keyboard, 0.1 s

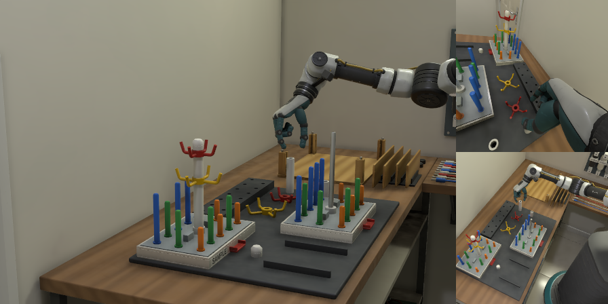R 176 380 1794, 10 95 -31, -94 -1 -34, 26, tips 15 18 125, 15 73 125, 7 43 75, -10 40 66, -21 39 60. Base. Camera 541, 0 22 98, 100 0 0

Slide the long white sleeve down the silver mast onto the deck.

> f5 w9 k1 e1 x24 thumb 0 3 0
